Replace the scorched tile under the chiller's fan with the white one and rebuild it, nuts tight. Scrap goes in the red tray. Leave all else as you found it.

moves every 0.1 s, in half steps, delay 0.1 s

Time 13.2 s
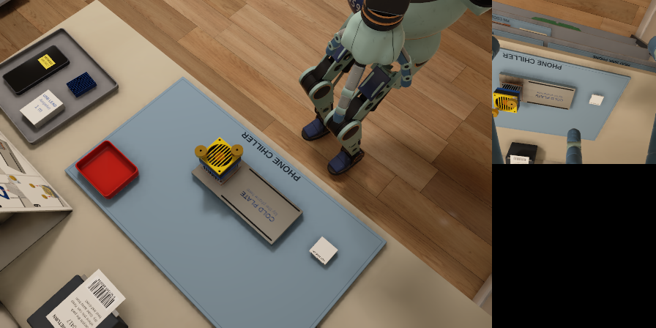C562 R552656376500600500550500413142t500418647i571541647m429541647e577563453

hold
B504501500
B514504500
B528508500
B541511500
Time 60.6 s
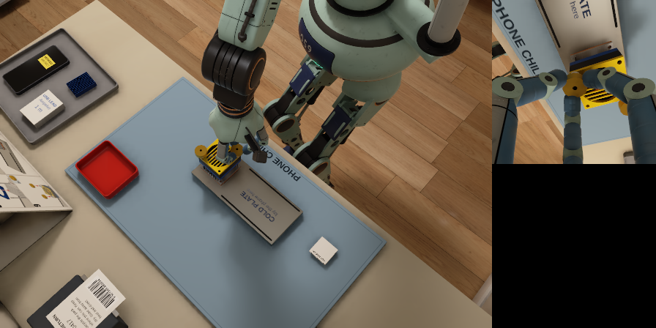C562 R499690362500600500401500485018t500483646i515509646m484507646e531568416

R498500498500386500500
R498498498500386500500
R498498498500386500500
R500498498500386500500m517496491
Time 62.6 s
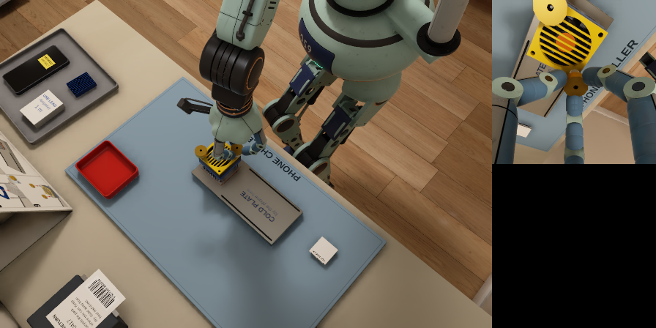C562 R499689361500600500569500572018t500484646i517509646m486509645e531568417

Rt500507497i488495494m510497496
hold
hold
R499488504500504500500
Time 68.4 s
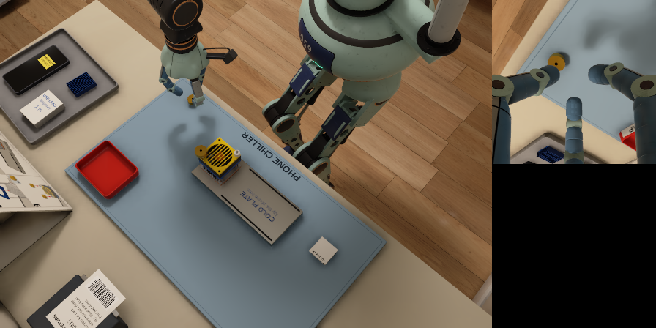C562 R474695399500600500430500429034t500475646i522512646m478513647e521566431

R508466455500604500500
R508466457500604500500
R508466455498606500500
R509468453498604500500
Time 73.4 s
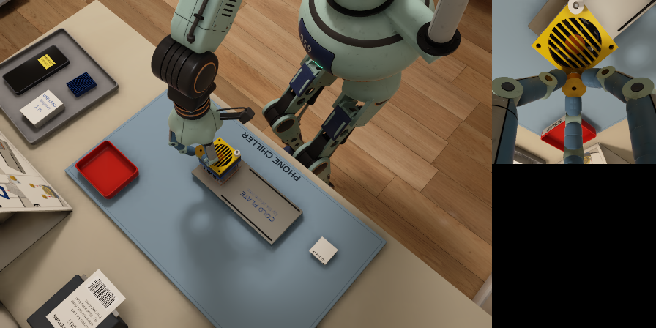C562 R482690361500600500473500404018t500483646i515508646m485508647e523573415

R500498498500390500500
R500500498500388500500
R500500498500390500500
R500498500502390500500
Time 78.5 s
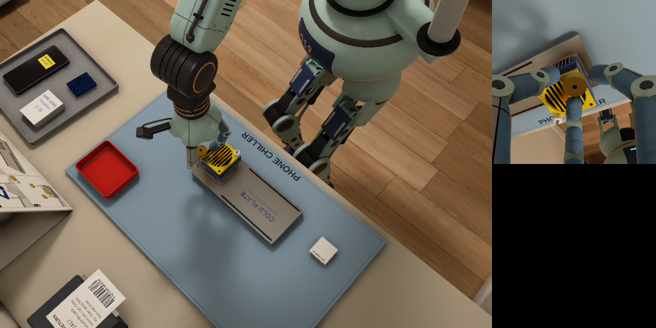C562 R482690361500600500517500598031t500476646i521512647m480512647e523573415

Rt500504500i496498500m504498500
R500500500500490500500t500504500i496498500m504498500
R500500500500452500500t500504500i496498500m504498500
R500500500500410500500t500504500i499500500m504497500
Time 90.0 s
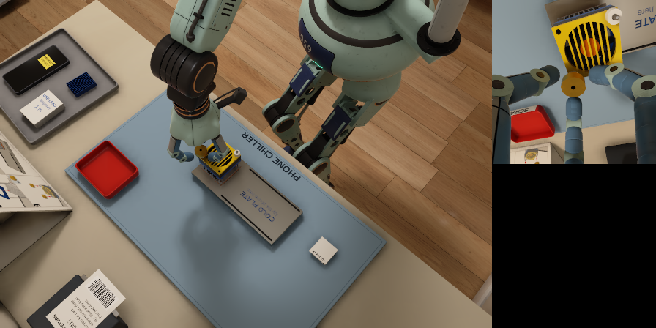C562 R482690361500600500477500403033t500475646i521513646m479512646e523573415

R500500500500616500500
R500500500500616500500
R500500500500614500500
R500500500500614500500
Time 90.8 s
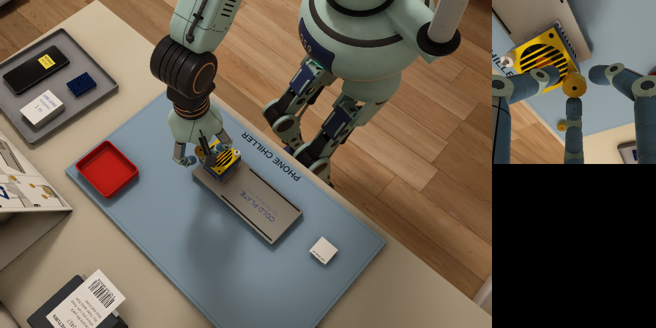C562 R482690361500600500409500540033t500475646i521513646m479512646e523574415

R500500500500614502500
R500498500500616500500
R500500500500614500500
R500500500500614500500
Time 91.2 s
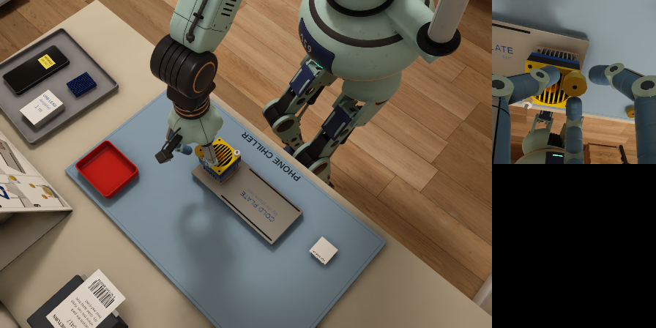C562 R482690361500600500472500596033t500475646i521513646m479512646e523573415

R500500500500608500500
R500500500500566500500
hold
hold
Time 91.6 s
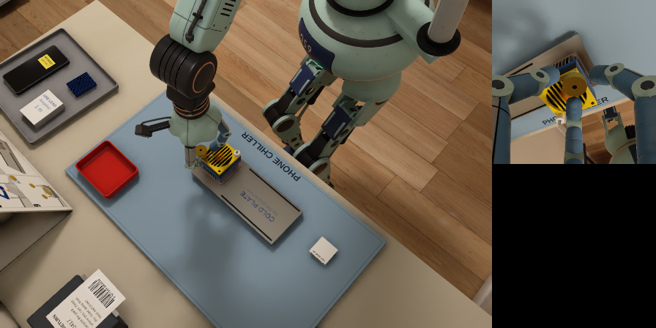C562 R482690361500600500524500597033t500475646i521513646m479512646e523573415

hold
Rt500504500i497498500m504498500
hold
Rt500504500i497498500m504498500
R500500500500492502500t500504500i497498500m504498500
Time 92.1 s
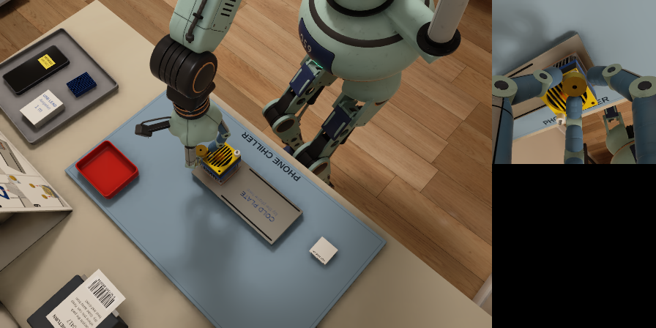C562 R482690361500600500523500597026t500479646i519511646m482510646e523573415

R500500500500452500500t500504500i497498500m504498500
R500500500500408500500t500504500i497498500m504497500
R498500500500392500500t500502500i501500500m499500500
R500500500500388500500t500504498i494496497m506497497
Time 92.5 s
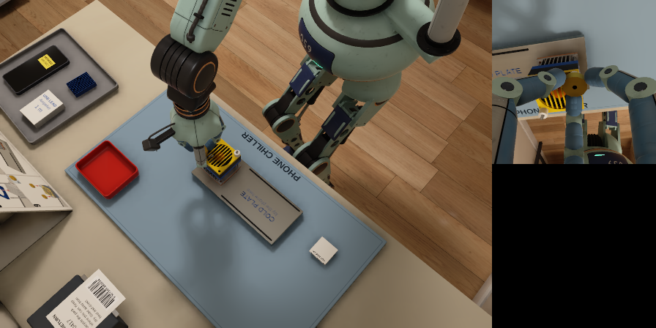C562 R482690361500600500467500594022t500482647i517510647m483509647e523573415

R500500500500386500500t500508496i489493494m514494493
R500500502500388500500t500512494i484491492m519491490
R500500502500386500500i486491492m518493490
R498498500500388500500m517494491
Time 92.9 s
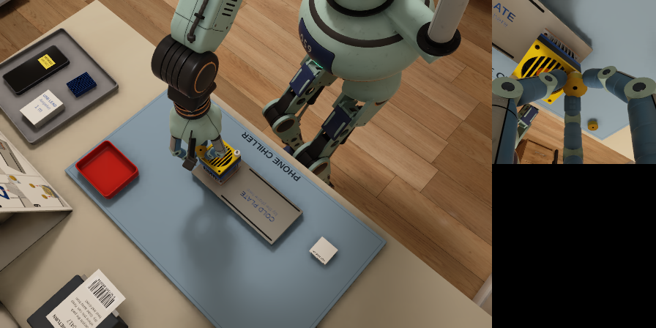C562 R482690361500600500407500536018t500484646i515509646m485507646e523573415

R498498500500386500500
R498498498500386500500
R498498498500388500500m517495491
R500498498500388500500
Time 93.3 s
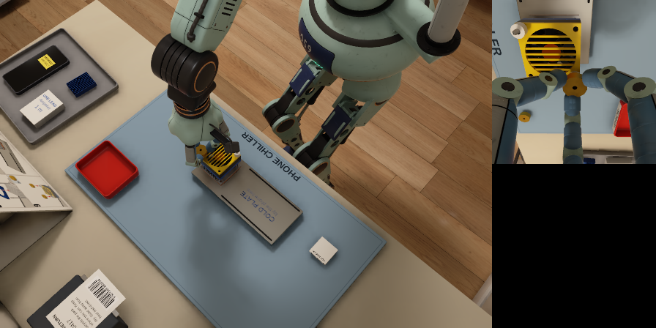C562 R482690361500600500412500453018t500483646i515509645m485507646e523573415

R500498498500386500500
R500498498500388500500
R500498498500388500500
R500498498500388500500
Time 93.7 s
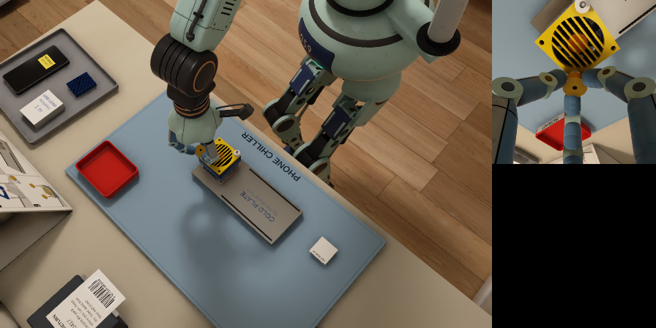C562 R481690362500600500479500402018t500483646i515509645m485507646e523573415

R500498498500388500500m518496491
R502498498500386500500
R502498498500388500500
R502498498500386500500
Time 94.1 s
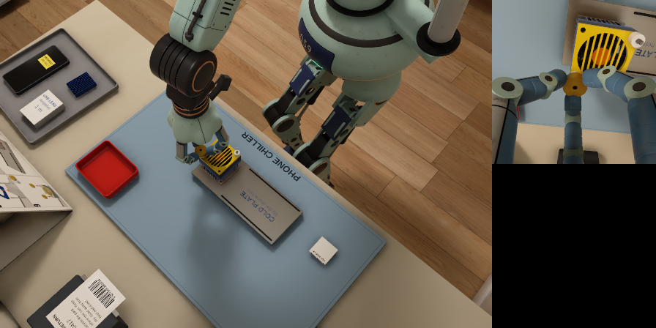C562 R481690361500600500561500421018t500483646i516509645m485507646e523573415

R502498498500388500500
R502498498500386500500
R502500500500388500500
R502500500500388500500
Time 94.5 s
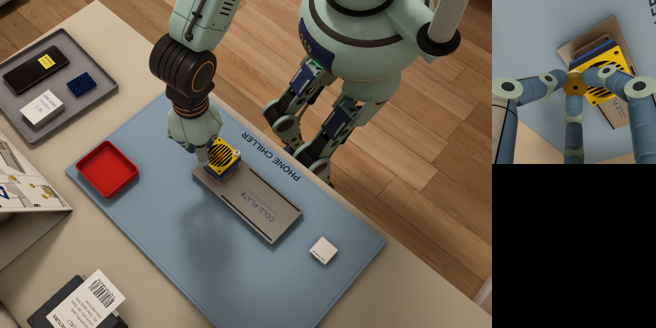C562 R481690361500600500600500494018t500484646i517508646m486508646e523573415

R502500500500386500500
R502500500500394500500
R502498502500436500500
R502494502500480500500
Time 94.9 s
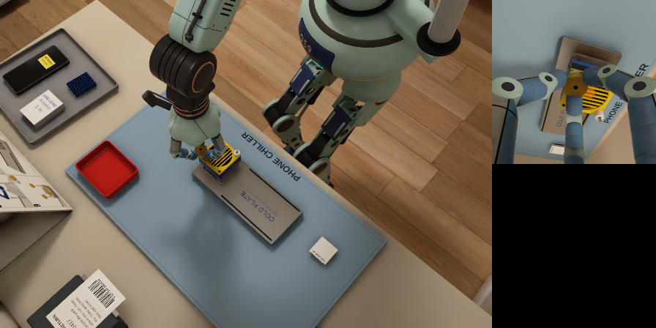C562 R482690361500600500580500561018t500484646i517508646m486508646e523573415

R500494502
R500494500500500500500
R500496500
hold
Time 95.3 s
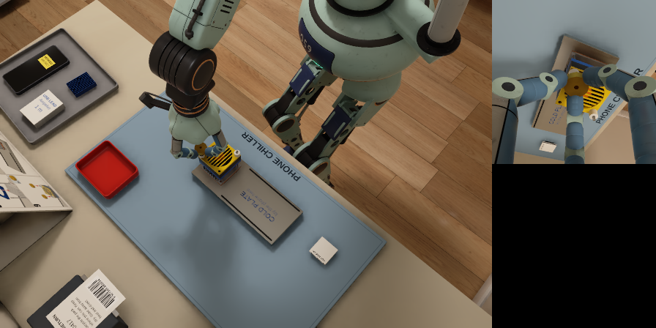C562 R482688361500600500579500562018t500484645i517508646m487509646e524573415

Ri484493492m515493492
hold
R500498500
R502488502500502500500
R502480509500510500500
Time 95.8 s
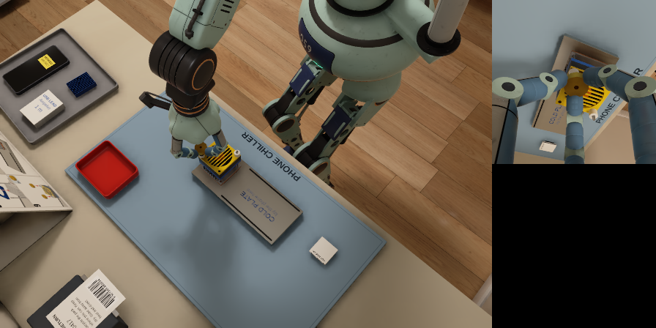C562 R482688361500600500579500561018t500484645i517509646m486509646e524572416

R505482530500534500500i483493492
R508488553500560500500
R514492575500582500500
R515500586502596500500
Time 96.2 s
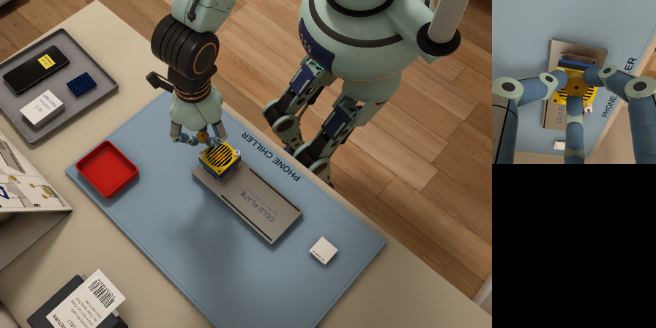C562 R483685370500600499595500532018t500484645i517509646m486509646e527566423

R516516584502600500500
R514536573500600500500
R509560551500602498500
R505578532502602498500
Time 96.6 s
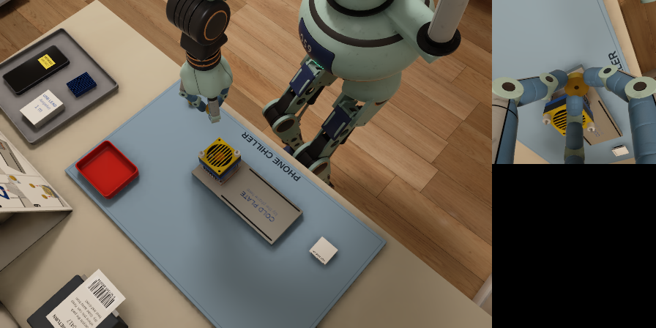C562 R486690387500600499590500457018t500484645i517509646m486509646e527564428

R502582519502594500500
R504574511500582500500
R503556505500564500500
R502540502500548500500
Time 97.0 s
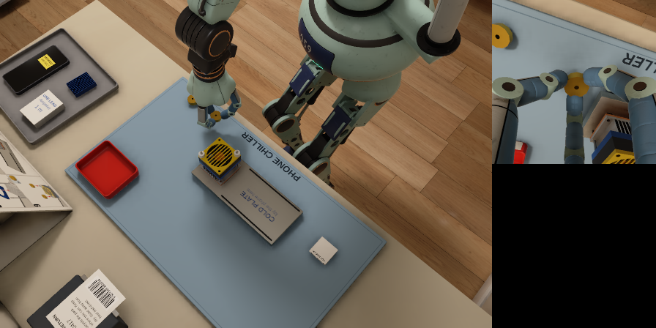C562 R487707391501600500544500410018t500484645i517509646m486509646e519572422

R500526500500532500500
R500518500500520500500
R500510500t501510495i482493491m515494492
R500502500500502502500
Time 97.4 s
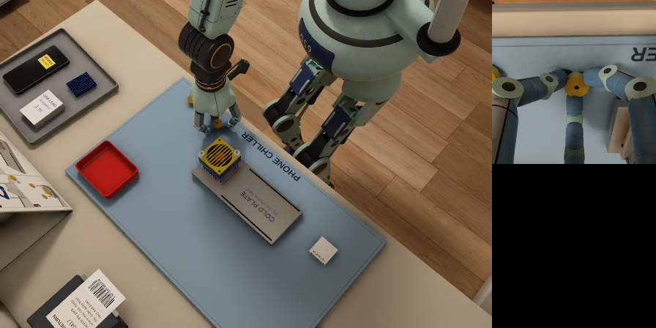C562 R487713391501600500524500403018t500484645i517509646m486509646e517574420

hold
hold
R500500500t501507497i487494494m512495495
Rt500502499i495498498m504498498
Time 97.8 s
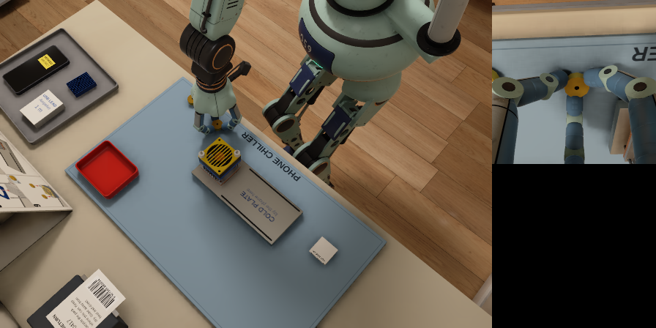C562 R487713391500600500523500403018t500485645i516510646m486509646e517574420

Rt500499500i501500500m499500500
Rt500497500i503502500m498502500
Rt500495500i504502500m496503500
Rt500482501i515509500m484509500
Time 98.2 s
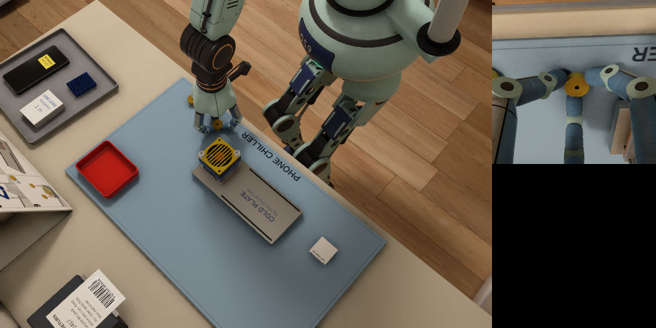C562 R487713391500600500523500403023t500482645i519511646m484510646e517574420

Rt500471501i524514500m474514500
Rt500475501i520512500m476513500
Rt500485500i512507500m481511499
Ri505503500m492504500
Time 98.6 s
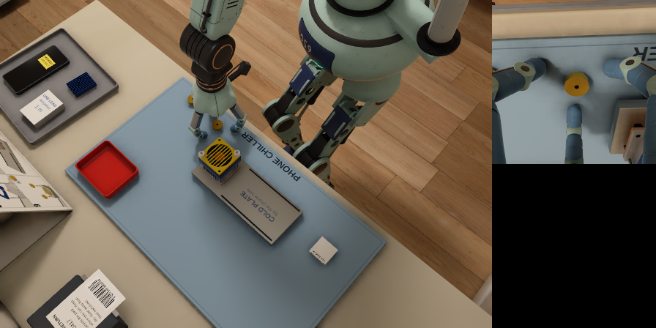C562 R487713391500600500523500403075t500454647i539523646m460523647e517574420

Ri503501500m499501500
Rm502499500
Ri502501500m502499500
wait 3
R500498500
R500488500i501501501
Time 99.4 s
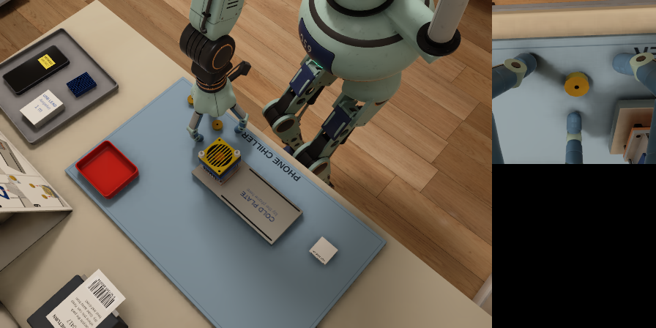C562 R487713391500600500523500403082t500451647i543525646m457525646e517574420

R500478500i500500501
R500464500i499500500
R500452498500504500500
R502436492500524498500
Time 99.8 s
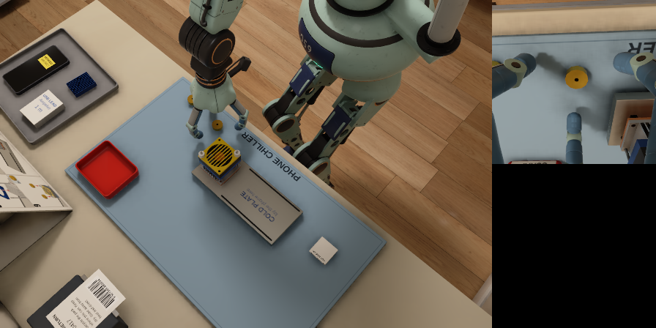C562 R487706391500600500523500403082t500451647i543525647m457525646e521569424

R502424484500544498500
R503420470500558500500
R504428456500564500500
R509452434500566500500
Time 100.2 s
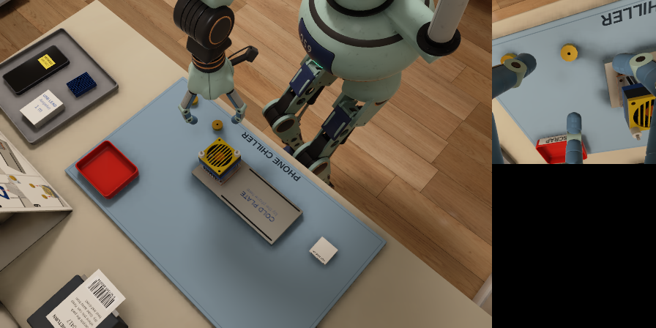C562 R488690386500600500487500401082t500451647i542525647m457525646e529563428

R511482418500564500500
R509498416500558498500
R509500426498552498500
R507500444498540500500
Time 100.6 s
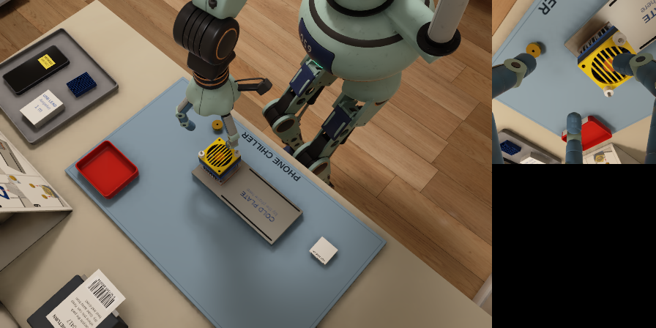C562 R490686369500600501444501417082t500451647i542525647m457525646e529567420

R505500460500528500500
R503500478500514500500
hold
hold
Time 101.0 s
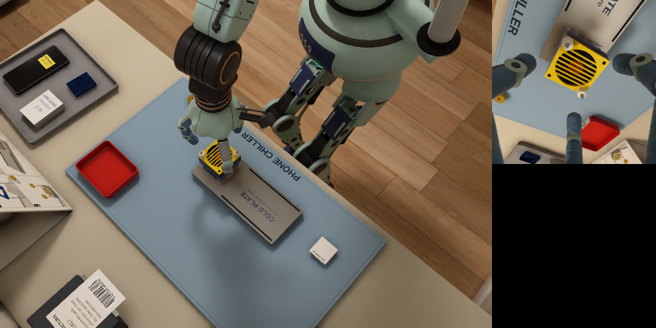C562 R491685361500600501430501428082t500451647i542525647m457525646e529569417

hold
R500520502
R500538502
R498542502
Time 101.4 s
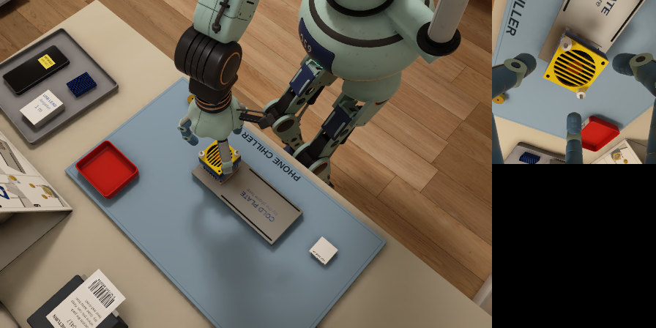C562 R491688362500600500431501428082t500451647i542525647m457525646e527570416

R498538500
R500530500
R502520500
R502512500
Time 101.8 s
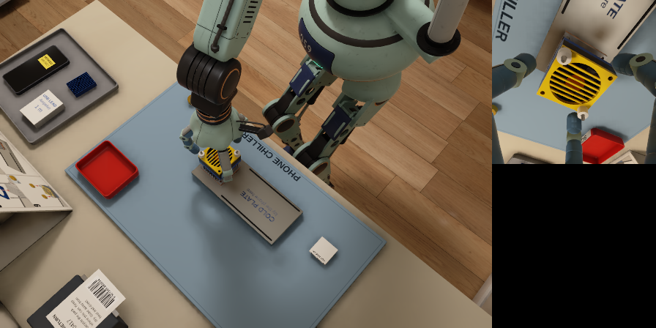C562 R490696362500600501431501428082t500451647i542525647m457525646e525573413

hold
hold
hold
Rt500505500i496497500m504497500
hold
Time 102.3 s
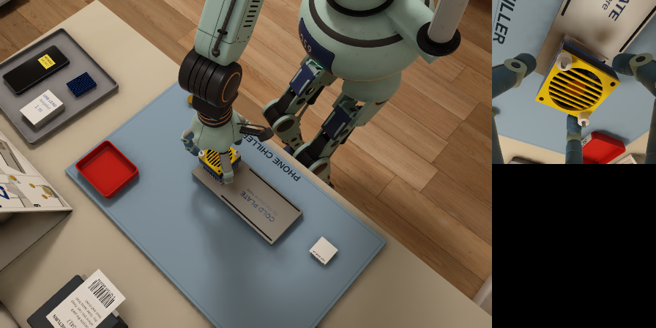C562 R491697362500600500431500428081t500452647i542525647m458524646e525574413

Rt500505500i496497500m504497500
Rt500505500i496497500m504498500
Rt500505500i496498500m504498500
Rt500505500i496498500m504498500
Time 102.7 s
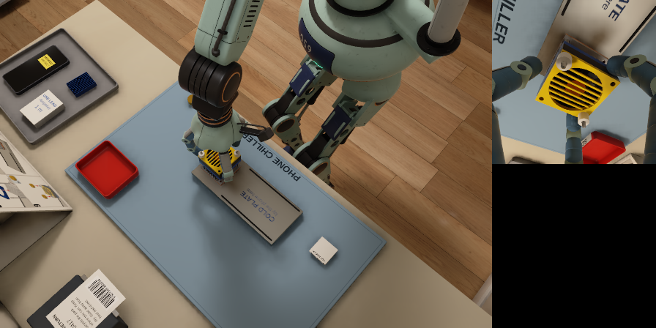C562 R491697362500600500431500428068t500459647i537521647m462521646e525574413

Rt500505500i499500500m501500500
Rt500505500m500501500
Rt500505500
Rt500505500
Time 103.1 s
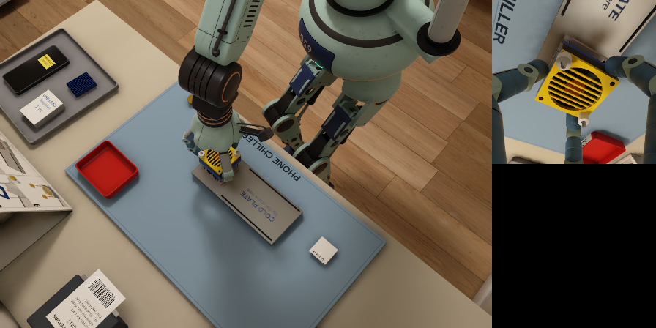C562 R491697362500600500431500428065t500465647i537521647m462522647e525574413

Rt500501500m501499500
Rt500504499i493496499m507496499
Rt500508497i488493497m512493497
Rt500510497i486492497m514492497
R500496500t500510497m513493497
R500492500
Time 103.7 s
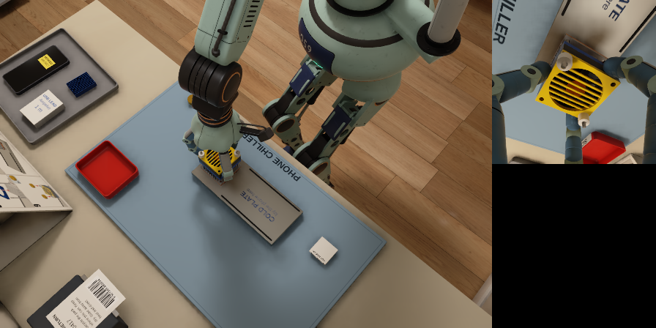C562 R491697362500600500431500428060t500467646i535520646m464520646e525573413

R500486500
R500480500
R500478500
R500478500
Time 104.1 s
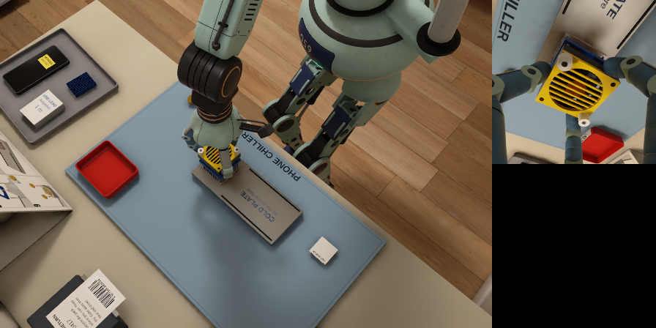C562 R491693362500600500431500428060t500467646i535520646m464520646e526572415

R498478500
R498478500
R500480500
R500478500
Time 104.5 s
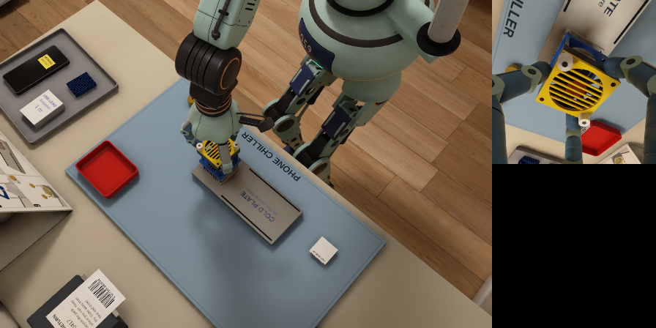C562 R491688362500600500431500428060t500467646i535520646m464520646e528570417

R497478497
R492480492
R483484484m513495497
R473490473500502500500
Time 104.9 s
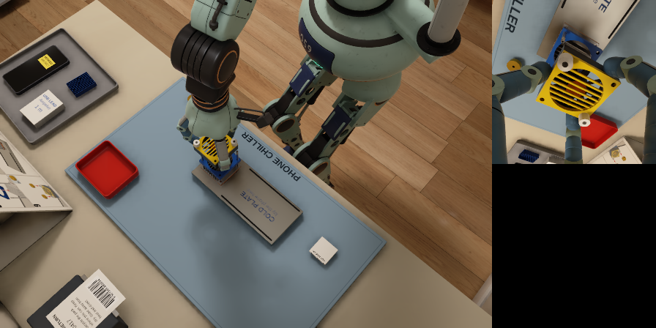C562 R489684360500600500431500428060t500467646i535520646m464520646e528569417

R462494460
R455498453
R449502447
R447508447i486494496
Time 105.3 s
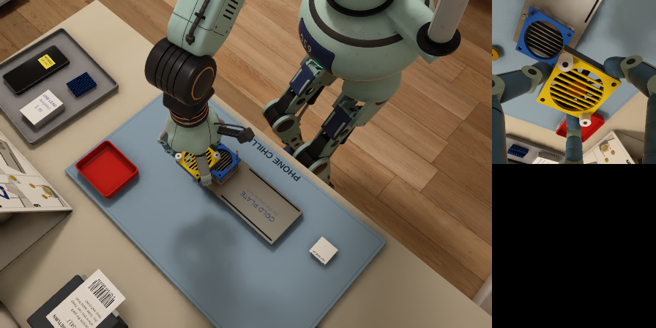C562 R479683350500600500430501429060t500468646i535520647m464521646e523577410

R450522450
R457542455
R465558463
R470566470
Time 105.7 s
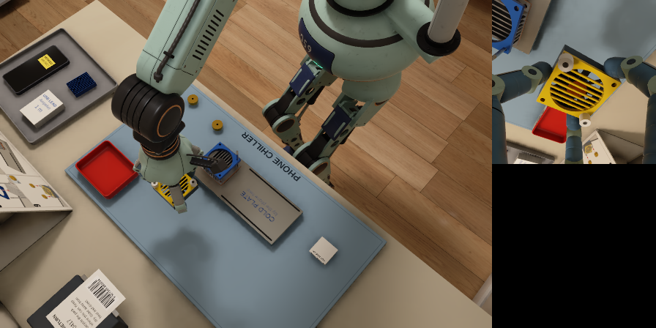C562 R469691340501600501430501428060t500468646i535520646m464521646e516590402

R476568478
R485564486
R494556492
R498546498
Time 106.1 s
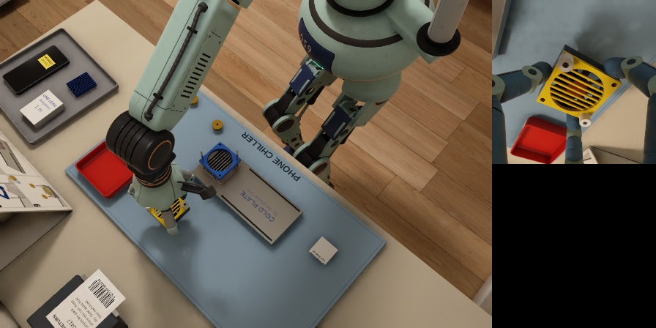C562 R465705337500600501430501429060t500468646i535520646m464521646e512601397

R500534500
R500524500
R500518500
R500514500
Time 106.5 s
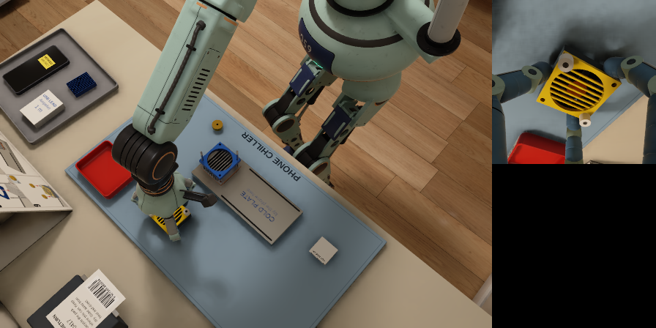C562 R465711337500600500430500429060t500468646i535520646m464521646e511604395

R500508500
hold
hold
Rt500506498i489496498m510496498
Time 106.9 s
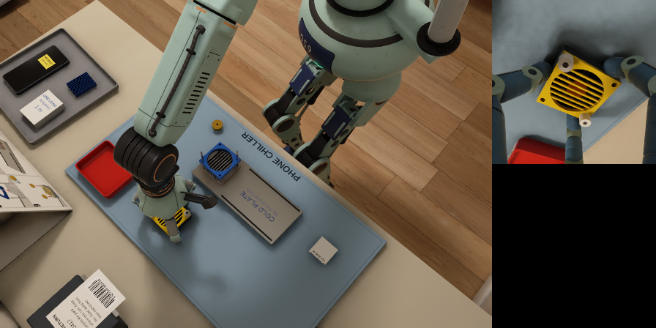C562 R465712337500600500430500428061t500467647i536521647m464521646e511605395

Rt500502500i496499500m504498500
Rt500499500i501500500m499500500
Rt500497500i503501500m497502500
Rt500495500i504502500m496503500
Rt500484500i510506500m490506500
Rt500486500i506504500m494504500
Rt500491500i502502500m499501500
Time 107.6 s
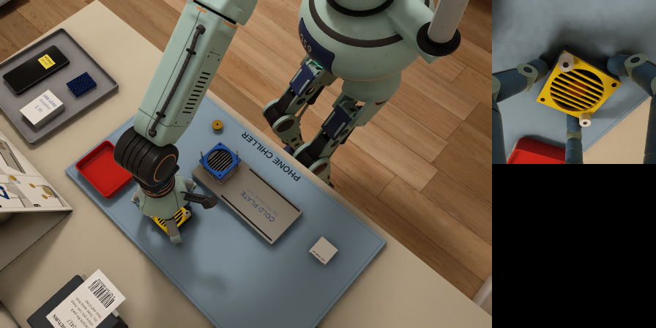C562 R465712337500600500430500428079t500456647i543524647m457525647e511605395

hold
hold
Rm501499500
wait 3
R500498500
R500488500
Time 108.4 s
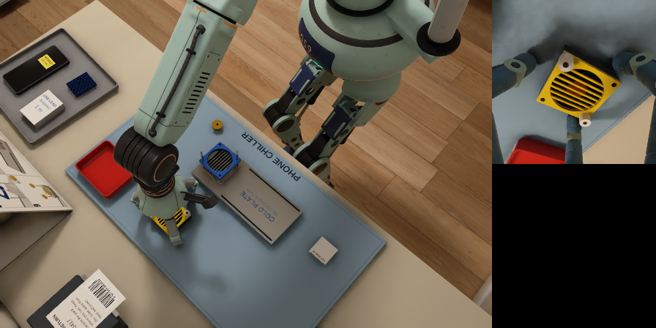C562 R465712337500600500430500429082t500451647i543525647m458525647e511605395

R500476500
R502462500
R505450505
R513434513
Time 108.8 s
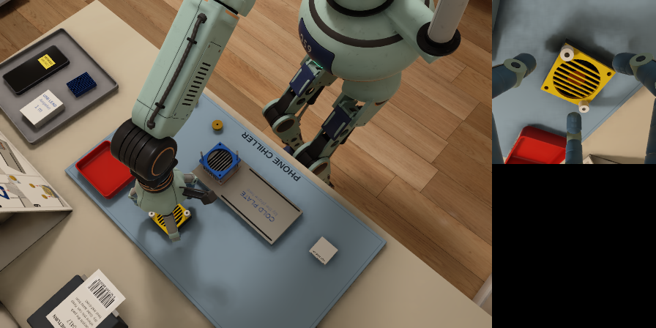C562 R466704337500600500430500428082t500451647i543525647m458525647e512600397

R525424524
R537424537
R545430545
R555454556
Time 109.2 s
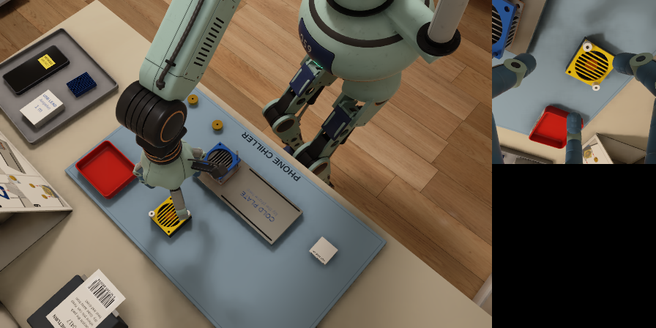C562 R473688344500600500430499428082t500451647i543525647m458525647e519583406

R561480563
R561494563
R555500556
R543500543
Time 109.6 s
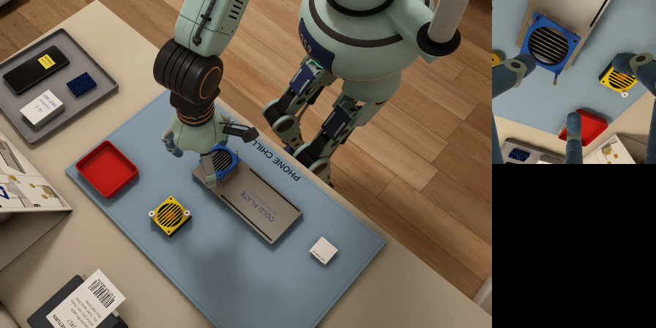C562 R487686358500600500430499428082t500451647i543525647m458525647e527571415

R530500531
R515500516
R505500505
hold
